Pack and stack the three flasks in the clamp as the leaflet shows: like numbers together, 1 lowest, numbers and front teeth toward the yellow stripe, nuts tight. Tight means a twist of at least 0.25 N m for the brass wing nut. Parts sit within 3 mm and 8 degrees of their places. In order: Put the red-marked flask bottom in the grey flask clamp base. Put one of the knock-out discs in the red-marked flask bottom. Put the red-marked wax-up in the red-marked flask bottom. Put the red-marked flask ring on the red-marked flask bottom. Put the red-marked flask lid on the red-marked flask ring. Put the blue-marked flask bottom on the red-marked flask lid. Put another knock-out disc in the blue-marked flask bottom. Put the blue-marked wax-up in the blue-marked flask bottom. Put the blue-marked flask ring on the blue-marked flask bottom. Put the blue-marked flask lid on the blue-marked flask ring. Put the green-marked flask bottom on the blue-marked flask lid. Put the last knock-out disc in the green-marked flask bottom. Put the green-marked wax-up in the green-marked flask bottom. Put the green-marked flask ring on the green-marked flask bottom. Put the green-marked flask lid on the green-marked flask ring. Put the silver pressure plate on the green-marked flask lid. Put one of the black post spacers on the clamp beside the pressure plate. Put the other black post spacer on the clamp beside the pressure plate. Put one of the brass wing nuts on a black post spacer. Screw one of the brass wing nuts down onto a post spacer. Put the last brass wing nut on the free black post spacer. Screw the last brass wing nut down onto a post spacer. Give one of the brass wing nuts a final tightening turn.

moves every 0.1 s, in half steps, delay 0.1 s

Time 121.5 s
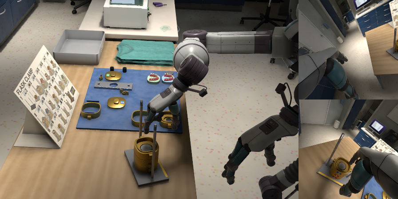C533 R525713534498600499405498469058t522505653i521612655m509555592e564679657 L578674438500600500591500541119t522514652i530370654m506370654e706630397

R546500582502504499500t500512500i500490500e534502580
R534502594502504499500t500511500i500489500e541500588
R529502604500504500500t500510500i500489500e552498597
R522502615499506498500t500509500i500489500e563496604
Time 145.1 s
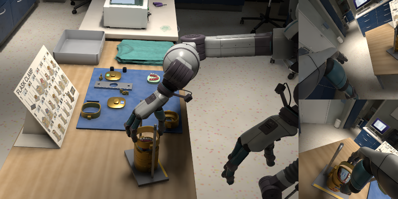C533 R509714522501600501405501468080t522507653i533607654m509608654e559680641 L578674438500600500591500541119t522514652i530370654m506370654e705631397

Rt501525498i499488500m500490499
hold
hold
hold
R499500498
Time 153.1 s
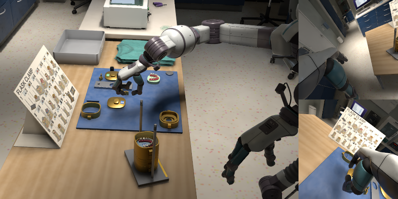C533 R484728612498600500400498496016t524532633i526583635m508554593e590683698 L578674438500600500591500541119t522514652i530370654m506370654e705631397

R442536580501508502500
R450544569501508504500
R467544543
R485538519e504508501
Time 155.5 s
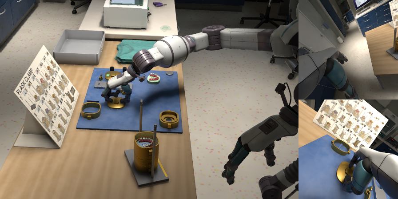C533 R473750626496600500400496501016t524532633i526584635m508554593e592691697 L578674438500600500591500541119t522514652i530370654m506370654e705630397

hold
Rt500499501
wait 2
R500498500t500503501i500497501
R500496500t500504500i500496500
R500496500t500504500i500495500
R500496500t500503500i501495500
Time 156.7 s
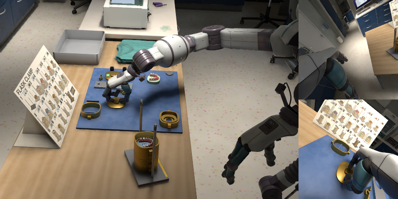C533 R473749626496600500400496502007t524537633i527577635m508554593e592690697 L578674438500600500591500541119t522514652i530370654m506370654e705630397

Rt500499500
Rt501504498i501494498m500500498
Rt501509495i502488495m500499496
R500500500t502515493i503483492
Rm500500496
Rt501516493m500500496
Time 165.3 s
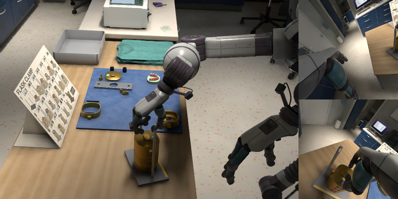C533 R509709521500600500406500467013t525534633i526581635m509554593e559680640 L578674438500600500591500541119t522514652i530370654m506370654e705630397

hold
R498502501
hold
hold
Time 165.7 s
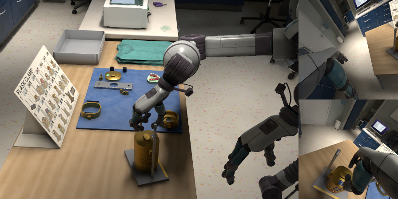C533 R509708521500600500406500467013t525534633i526581635m509554593e559680640 L578674438500600500591500541119t522514652i530370654m506370654e705630397

hold
Rt500500501i500501502
Rt500494508i499509510m499501510
Rt500479518i501526519m498512535
Rt501466519i505540517m499545556
Rt500463512i507536508m501572550
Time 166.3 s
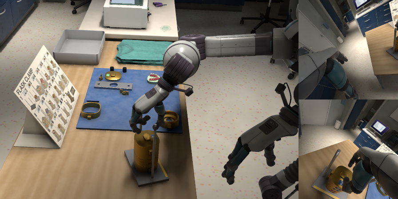C533 R509708521500600500406500467050t525516650i526607654m507565628e559679640 L578674438500600500591500541119t522514652i530370654m506370654e705630397

Rt499472503i507518501m502556528
Rt497486498i504508498m502534504
Rt497493498m501514499
hold
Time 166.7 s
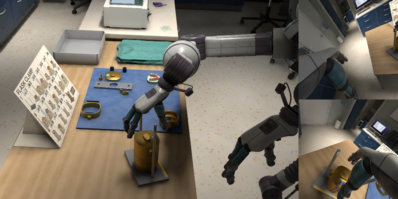C533 R509708521500600500406500467117t523489653i533628654m509625654e559679640 L578674438500600500591500541119t522514652i530370654m506370654e705630397

hold
hold
hold
R516492510t500503501i500494501m500497500
R534486521500502500500t500506501i500491501m500494500e503490524
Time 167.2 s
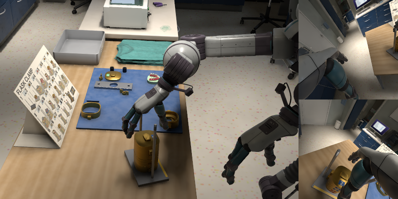C533 R509708521500600500406500467119t522486652i533629653m509630654e559679640 L578674438500600500591500541119t522514652i530370654m506370654e705630397

R556488535501504502500t500509501m500490500
R574496547500506500500i500495500m500495500
R577504554500506500500t499505500m500495500
R568506561501508498500t499503501i500497500m500499500
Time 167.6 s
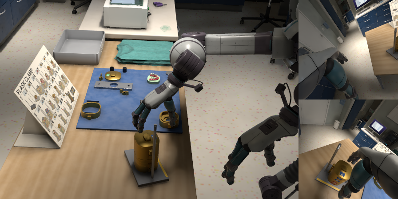C533 R521706529499600499405499470105t522495653i533619655m509622654e562680650 L578674438500600500591500541119t522514652i530370654m506370654e706631397

R556510567501508498500t500509501i500496500m500495500e524504558
R544514577501510498500t500501500i501500500m500499500e529502569
R529518591502512499500m500499500e536506579
R520526602501514498500e545512587
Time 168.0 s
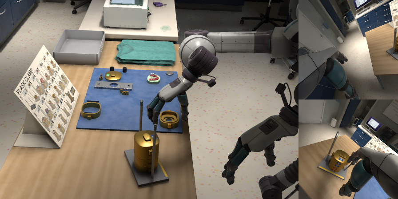C533 R531708541499600499403499475095t522501654i533616654m509618654e566681660 L578674438500600500591500541119t522514652i530370654m506370654e706630397

R514530609501514498500i500501500e552514591
R509534608501516498500t500499500e556512590
R507540607502516499500e561514586
R506544603502516499500e565512583
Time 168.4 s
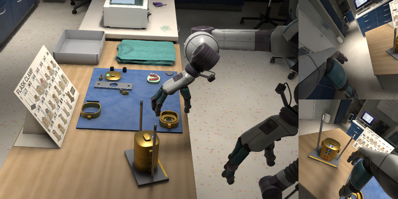C533 R534715565500600499401500487100t521498653i534618655m509619654e579685683 L578674438500600500591500541119t522514652i530370654m506370654e706630397

R503548601502514499500e568512580
R502552598502514499500e569510576
R501558587500514500500
R500560569500512500500
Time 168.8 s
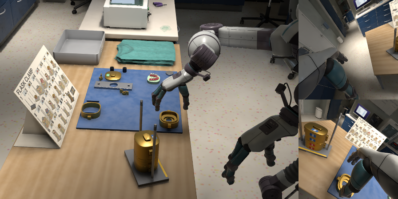C533 R535725585500600500400500497101t521497653i534619655m509619654e593687699 L578674438500600500591500541119t522514652i530370654m506370654e706630397

R501556539
R500542515
R499522502
hold
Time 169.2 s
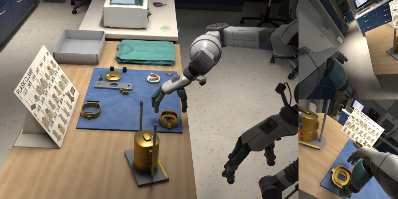C533 R535735593500600500400500501101t521497653i534619655m509619654e598691702 L578674438500600500591500541119t522514652i530370654m506370654e706630397

R500500500
hold
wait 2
R499514498
R499526498
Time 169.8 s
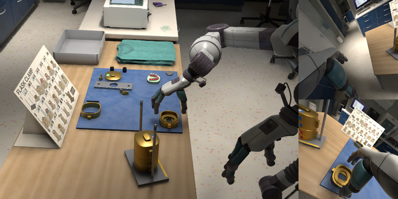C533 R535735593500600500400500501101t521497653i534619655m509619654e598691702 L578674438500600500591500541119t522514652i530370654m506370654e705630397

R499538498e504512499
R498538501e504510499
R500536500
R500528500
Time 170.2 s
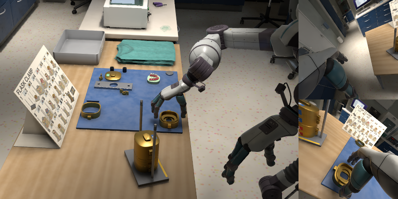C533 R535742592500600500400500501101t521497653i534619655m509619654e599693702 L578674438500600500591500541119t522514652i530370654m506370654e705630397

R500514500
hold
R500500500
hold
Rt500501500i500498500m500498500
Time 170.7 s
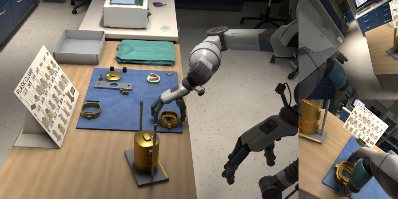C533 R535745592500600500400500501101t521497653i534619655m509619654e600695702 L578674438500600500591500541119t522514652i530370654m506370654e705631397

Rt500505500i500494500m500495500
Rt500508500i500491500m500491500
Rt500510500i500490500m500489500
Rt500509500i500495500m500495500
Rt500504500i499500500m501500500
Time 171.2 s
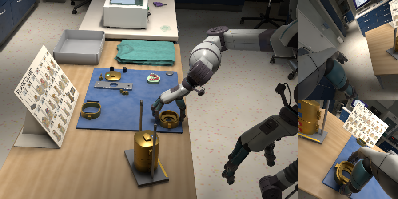C533 R535745592500600500400500501083t521506653i534610654m509610655e600695702 L578674438500600500591500541119t522514652i530370654m506370654e705631397

Rt500505500i499496500m500497499
Rt501519500i499489500m500489499
Rt502533497i499481499m499482497
Rt502537496i499481499m499482497
Ri499481499m499482497
Rt502534496i499482499m499483498
Rt502531497i499483499m500484498
Rt502529497i499484499m500485498
Rt501527498i500485500m500486499
R500496500t501525498i500486500m499487499
R499480498t501524499i499487500m499488499
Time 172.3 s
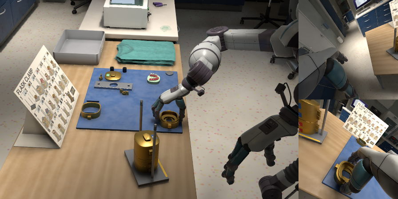C533 R535745592500600500400500501080t522508653i534608654m509608654e600695702 L578674438500600500591500541119t522514652i530370654m506370654e705631397

R500462494t501523499i499487500
R498438478500498500500
R498424459500494500500t501525498m500487498e458474471
R494424431500490500500t501527498i499486500e439474451
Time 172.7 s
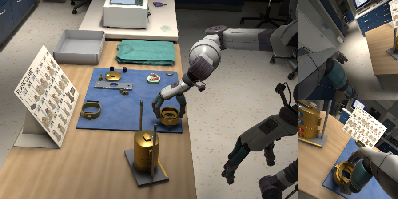C533 R535735588500600500400500499080t521507653i534608655m509608655e595692699 L578674438500600500591500541119t522514652i530370654m506370654e705631397

R491430413500488500500m500487498e430480435
R490438403500486500500e427486424
R490436403500486500500t501528498m499486498e430484421
R487440402500486500500e431480416
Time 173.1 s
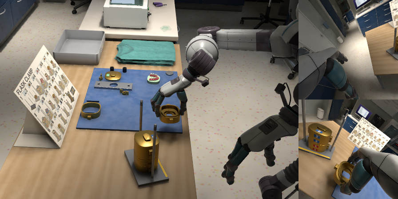C533 R533722570500600500401500490080t521507653i533608655m509608655e581688685 L578674438500600500591500541119t522514652i530370654m506370654e705631396

R487442400500486500500e434476413
R487448400500486500500t501529498i500485499e440476411
R484448398498488501500e446476412
R481452401498488501500e453476414
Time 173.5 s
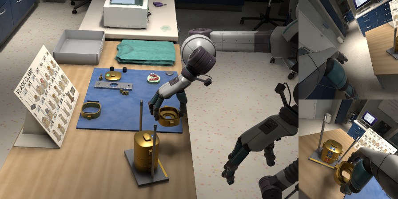C533 R530713552500600500402500481080t521507653i534607655m509608655e571685671 L578674438500600500591500541119t522514652i530370654m506370654e705631397

R476458407500488500500e458476416
R467464418500490500500e467478424
R457472427498490501500t502528498i499486500e474482435
R444474439499492502500e479482444
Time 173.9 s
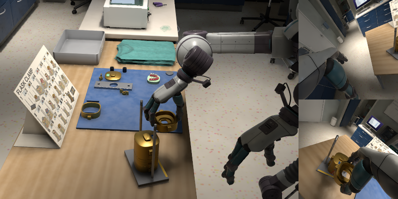C533 R523705532501600501404501473080t521507653i534607655m509608655e561679650 L578674438500600500591500541119t522514652i530370654m506370654e705630396

R438480447499492502500e483486449
R437488458498492501500e488490460
R445504469498494501500e493500469
R464520484e498508486
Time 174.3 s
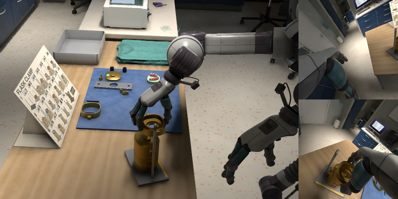C533 R511703522501600501405501468080t521507654i534607655m509608655e558677640 L578674438500600500591500541119t522514652i530370654m506370654e705630396

R484526494t502529497i499485499e501514498
R494518502e504512505
R499506502499500502500e502506506
hold
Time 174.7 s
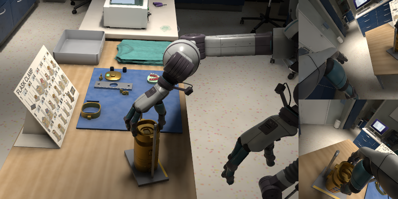C533 R508707521501600500405501468080t521507653i534607655m509608655e559679640 L578674438500600500591500541119t522514652i530370654m506370654e705630396

Rt502527498i500486499m499487498
Rt501525498i500487499
Rt501524499i500488500m500488499
Rt501523499m500489499
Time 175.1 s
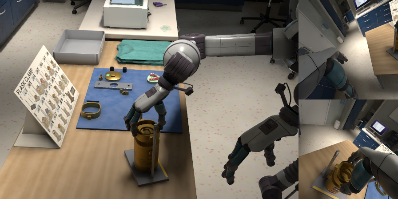C533 R508707521500600500405500468080t521507653i534607654m509608655e559679640 L578674438500600500591500541119t522514652i530370654m506370654e705631397

Rt501522499i499489500
hold
Rt501523499
Ri500488500
R502500499
R502504499502500501500
R502508499
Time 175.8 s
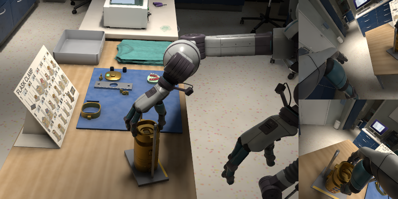C533 R509708521500600501405500468080t521507653i534608655m509608655e559679640 L578674438500600500591500541119t522514652i530370654m506370654e705631397

R502506499
R502506499t501524498m499488498
R500506500
R500508500
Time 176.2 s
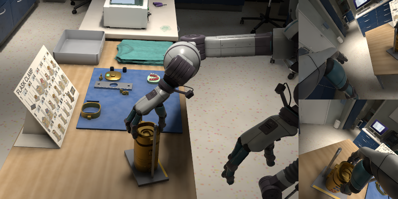C533 R509710521499600501405500468080t521507653i534608655m509608655e559680640 L578674438500600500591500541119t522514652i530370654m506370654e705631397

R500508500
R502508499
R502506501t502523499m499489498
hold
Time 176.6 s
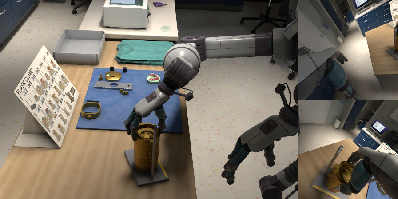C533 R509712521499600501405499468080t521507653i534608655m509608655e559681640 L578674438500600500591500541119t522514652i530370654m506370654e705631397

R500502500
R500502500
hold
R500498500500500500500
hold
hold
hold
R500496500
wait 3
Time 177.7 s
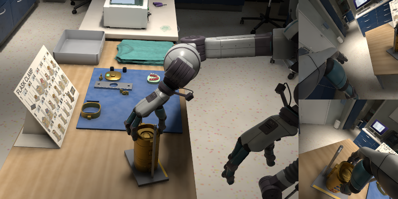C533 R509712521499600501405499468080t522507653i534608655m509608655e559681640 L578674438500600500591500541119t522514652i530370654m506370654e705631397

Rt500521499i499489500m500490499
R500500500t500510500i500495500m500495500
Rt500499500i501500500m499500500
Ri500501500m500501500
Ri500501500
Rt500499500i500501500m500501500
Ri500502500m500501500
Rt500495500i500506500m500506500
Rt500494500i500507500m500507500
Rt500496500i499505500
Rm500502500
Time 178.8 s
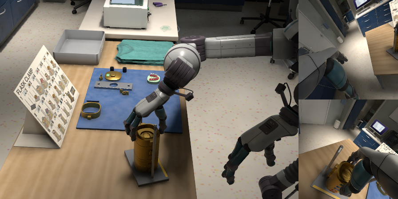C533 R509712521499600501405499468093t522501653i534614655m509614655e559681640 L578674438500600500591500541119t522514652i530370654m506370654e705631397

R500490500
R500476500499500498500
R500460500
R500452500
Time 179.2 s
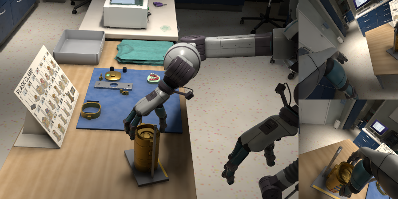C533 R509710521499600501405500468096t522499653i533616655m509616655e559680640 L578674438500600500591500541119t522514652i530370654m506370654e705631397

R502460501
R502480499
R500496500
hold
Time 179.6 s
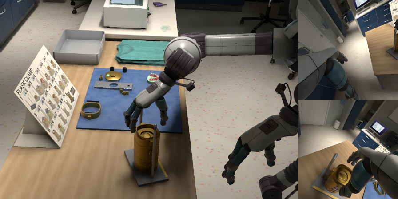C533 R509703521500600501405500468096t522499653i533616655m509616655e558677639 L578674438500600500591500541119t522514652i530370654m506370654e705631397

hold
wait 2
Rt499499500i498502500m499491498
Rt500494500i495507500m498471489
Rt500490499i492510499m498447465
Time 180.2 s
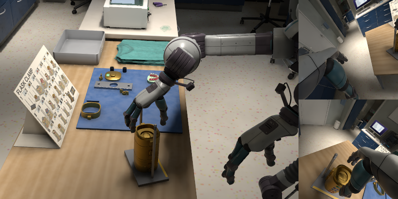C533 R509703521500600501405500468095t521499653i532618655m509611654e558677639 L578674438500600500591500541119t522514652i530370654m506370654e705631397

Rt500489499i492510498m500449448
Rt500492499i493506498m500469456
Ri497503499m500491474
Ri497501500m501498489
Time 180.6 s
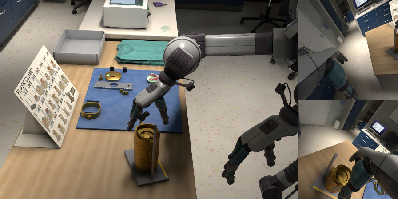C533 R509703521500600501405500468085t521487652i524628653m507556605e558677639 L578674438500600500591500541119t522514652i530370654m506370654e705631397

Ri499500500m501499493
Rm501499496
R503498503t500506501i500498500
R519492513t500510501i500496501
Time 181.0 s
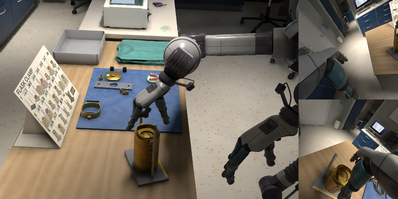C533 R509703521500600501405500468085t522486652i522629653m509555593e558677639 L578674438500600500591500541119t522514652i530370654m506370654e705631397

R536488529498498501500t500512501i500493501e508498535
R556492548t500512500i500494500e515498556
R566498562499498498500t499511500i499494499
R567504570t499511500i499494498
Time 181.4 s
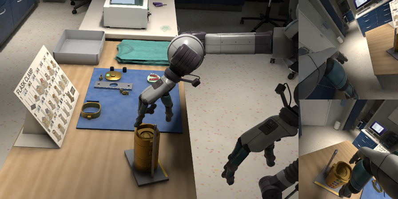C533 R517701528499600500406499467065t522501653i522618656m509555593e561677650 L578674438500600500591500541119t522514652i530370654m506370654e706630397

R557504573501498498500t500510499i500493499
R546506578t501511494i500492500
R540506584t502512486i500490497e536500585
R533508597t503511482i501489491
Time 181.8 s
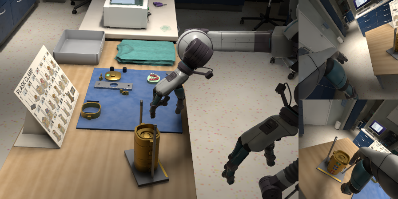C533 R527702541499600500406499466049t522512652i521610655m509555593e565679661 L578674438500600500591500541119t522514652i530370654m506370654e706630397

R528506608t501505489i502489486
R522508615t501503493i503491484
R518510616t500505496i499499505m500500499e573498605
R515512614t500501497i499503504m500499500e581494603
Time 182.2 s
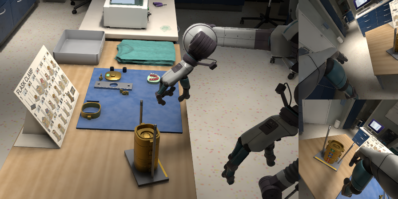C533 R534703565500600500406500466030t524523635i524593639m509555593e580680687 L578674438500600500591500541119t522514652i530370654m506370654e706631397

R512510616500502500500t500500499i501498495m500499500e589492601
R512512616t500502502i502492492m500500499e593492593
R512516616t501511500i503485492m500500496e598490590
R509516614t502518496i503482495e602484582
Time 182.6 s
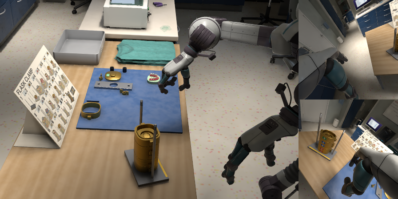C533 R536706589499600500406499466026t524526634i524590638m509554592e599679707 L578674438500600500591500541119t522514652i530370654m506370654e706631397

R509516614t501513496i502488496m500500496e606482577
R509518614t499493500i499508499m500500503e609478570
R507518615t499485502i498516500e609474563
R507518615500502500500t499485502i498514500e608468555
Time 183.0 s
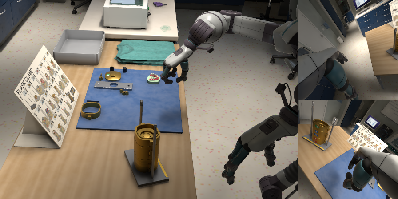C533 R538709609500600500406500466007t525539631i526578635m509554589e616676719 L578674438500600500591500541119t522514652i530370654m506370654e706630397

R507520615e609466549
R505522615e604464540
R505524613
R505524613
